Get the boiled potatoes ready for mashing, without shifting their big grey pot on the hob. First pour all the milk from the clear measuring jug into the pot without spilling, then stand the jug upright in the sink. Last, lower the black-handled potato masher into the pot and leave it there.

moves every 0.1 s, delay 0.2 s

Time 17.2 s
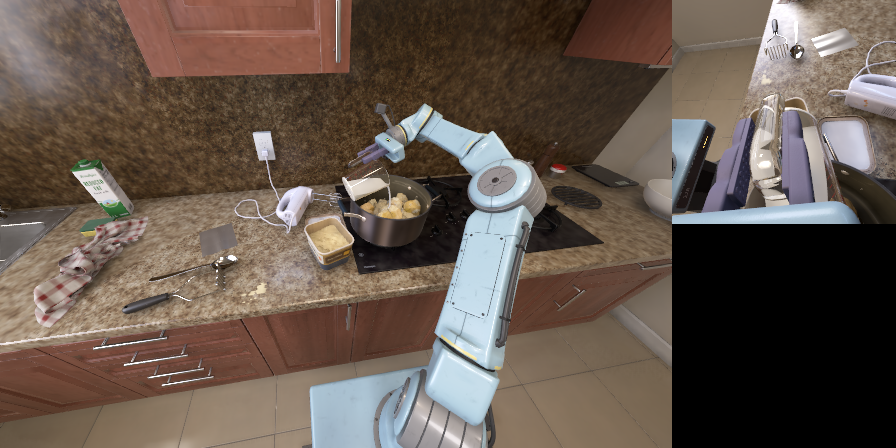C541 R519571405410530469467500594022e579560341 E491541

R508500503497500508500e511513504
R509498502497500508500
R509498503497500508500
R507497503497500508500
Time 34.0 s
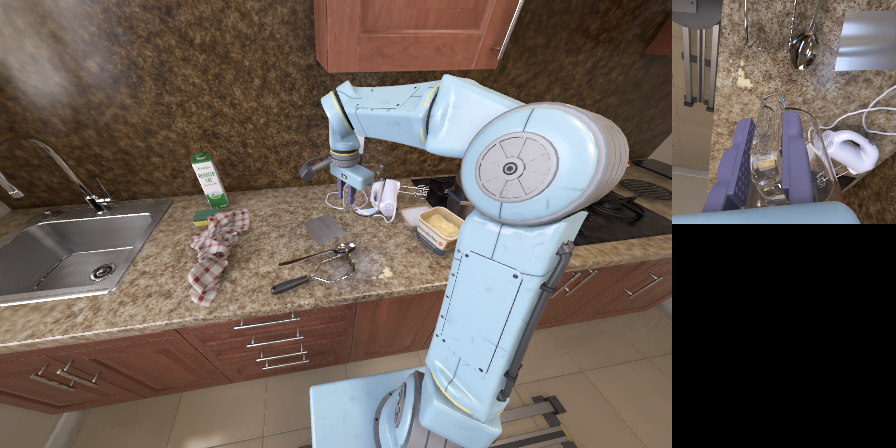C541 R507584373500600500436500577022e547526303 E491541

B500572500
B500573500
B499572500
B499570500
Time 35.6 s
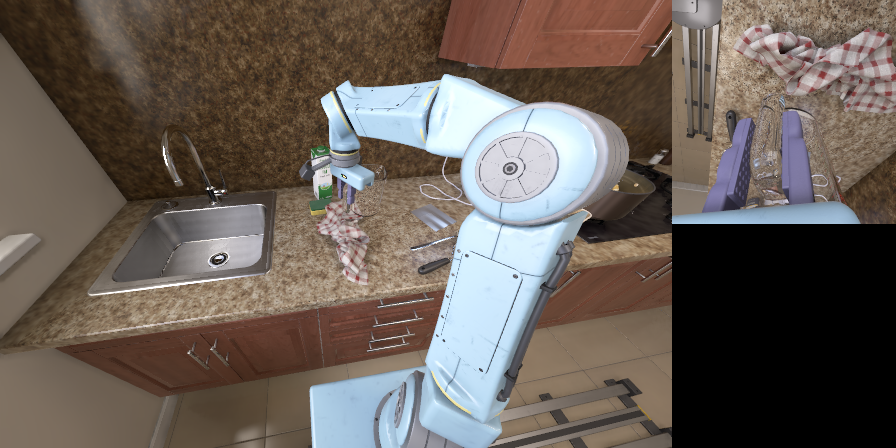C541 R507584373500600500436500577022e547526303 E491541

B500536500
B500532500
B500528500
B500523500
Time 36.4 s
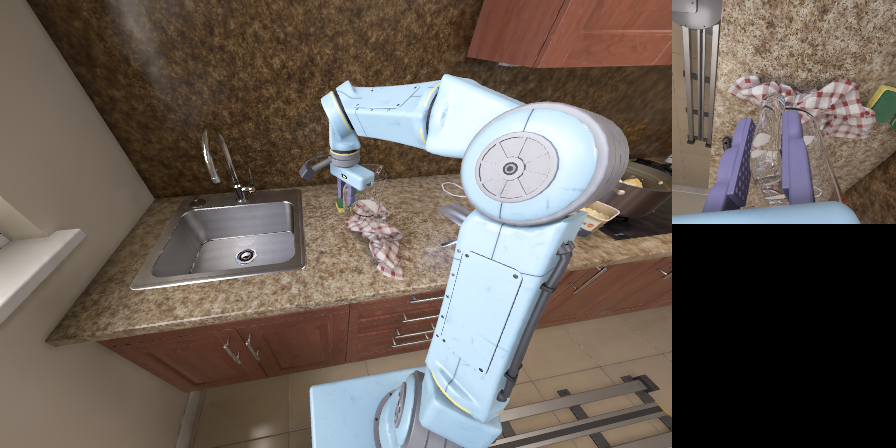C541 R507584373500600500436500577022e547526303 E491541

hold
hold
hold
R495502501
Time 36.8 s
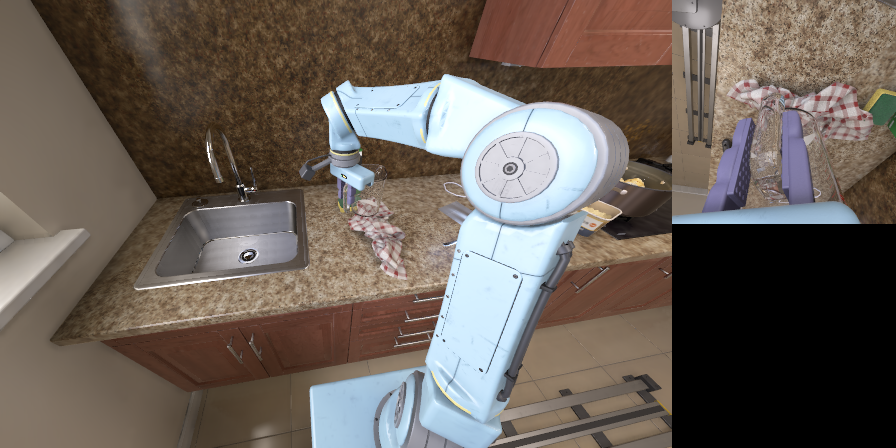C541 R507584373500600500436500577022e547526303 E491541

R489505503
R479509506500498500500
R471512509
R463516511501498500500
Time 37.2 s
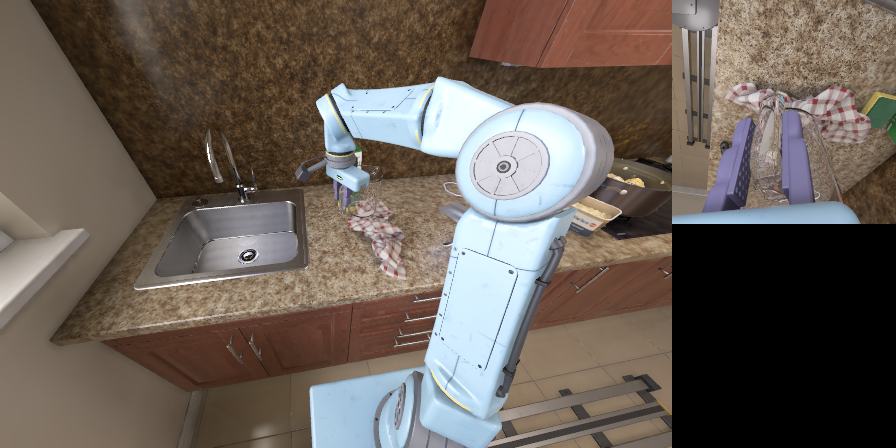C541 R502586375500600500435500576022e546528307 E491541

R458520512501497500500
R455520512500497500500
R454521513500497500500e478522536
R454521513501497500500
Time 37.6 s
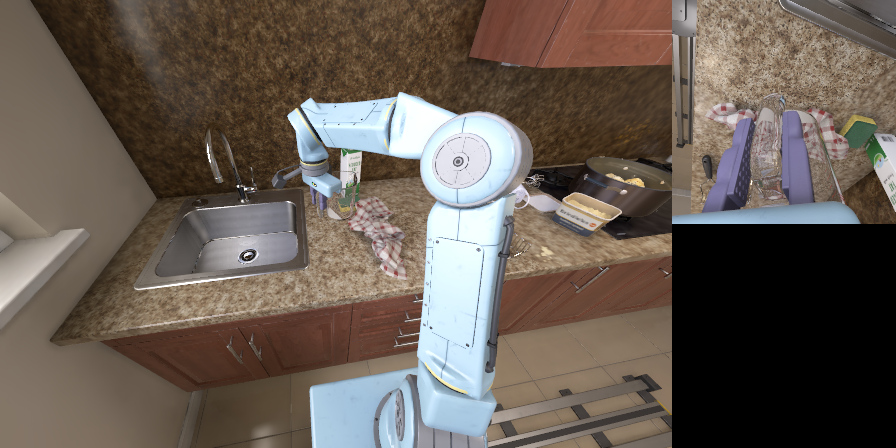C541 R484595380500600500432500573022e539535321 E491541

R456520513501497500500
R455520513500497500500
R456520513500497500500
R455520513501497501500
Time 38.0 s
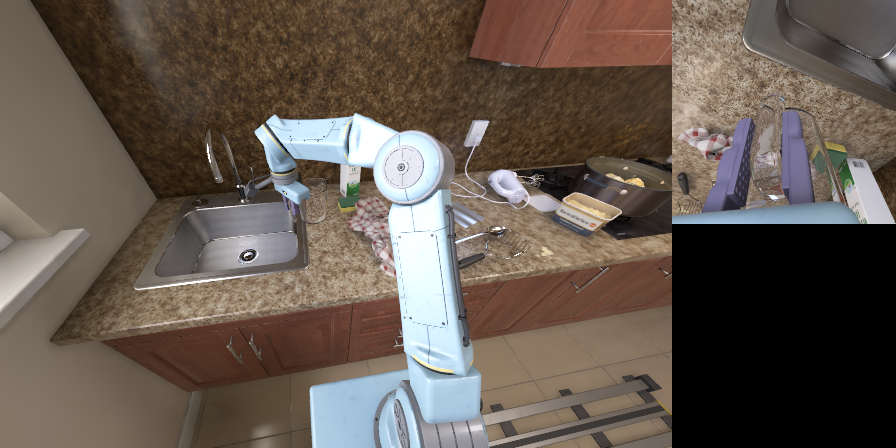C541 R464604386501600500429501570022e527545335 E491541

R455520513501497500500
R455521514500497500500e459536517
R455521513500498500500e457539514
R459522513501498500500
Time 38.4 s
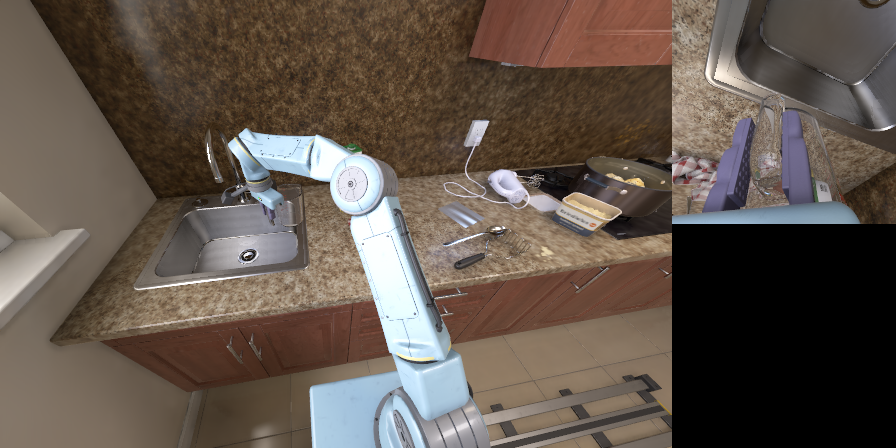C541 R444613392501600500425501567022e509560343 E491541

R463524511501497500500
R471530509
R480535507
R490540504
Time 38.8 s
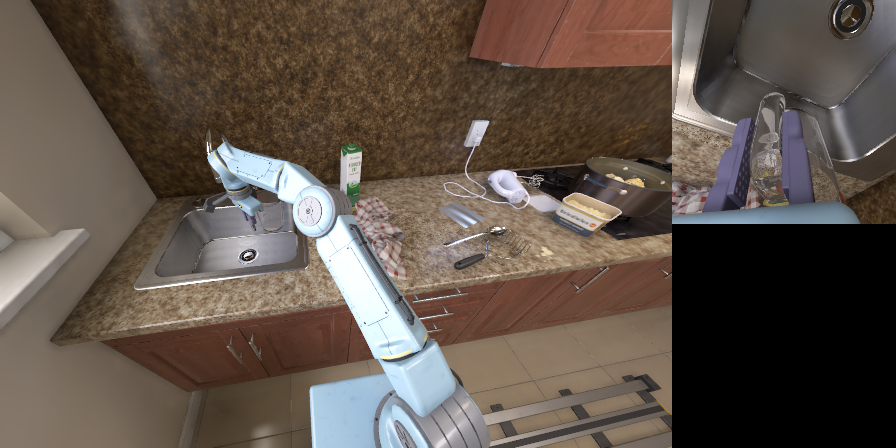C541 R428625397501600500423501564022e491577346 E491541

R497544501
R500545500
R500546500500499500500e506518512
R500544500
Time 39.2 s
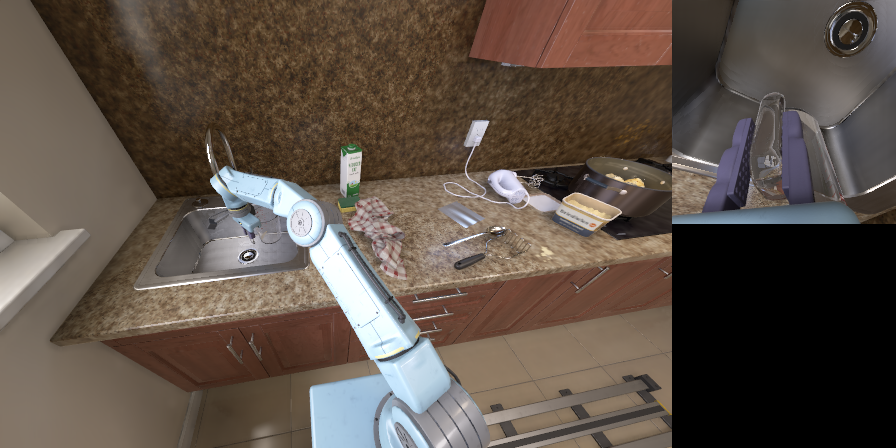C541 R425644398501600500423500564022e490585349 E491541

R501542501
R500539500
R500535500
R500527500
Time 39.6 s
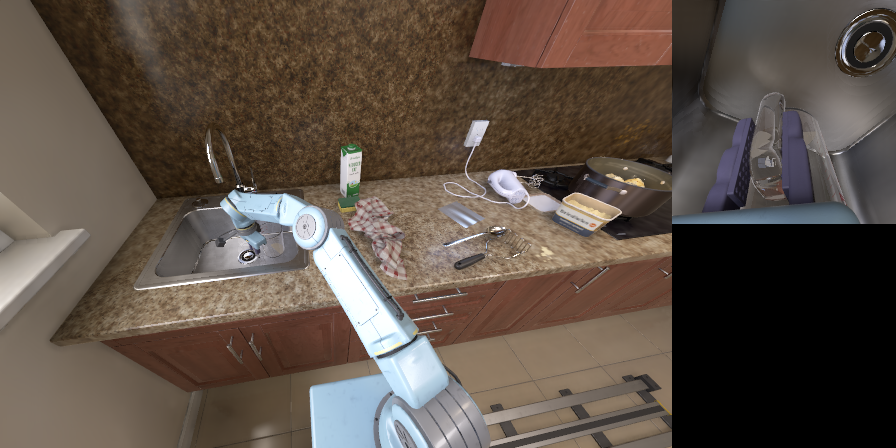C541 R425663398500600500423500564022e491593353 E491541

R500520500
R500513499
R500507500
R500502500
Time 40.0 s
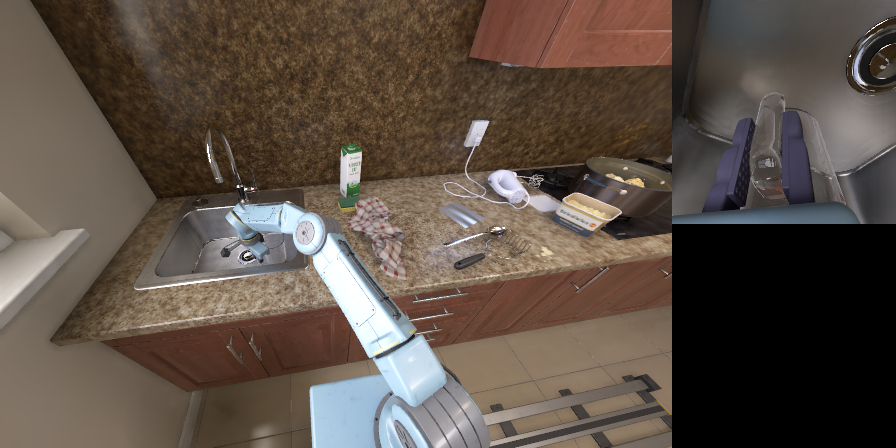C541 R425673398500600500423500563022e490599354 E491541

hold
hold
hold
hold
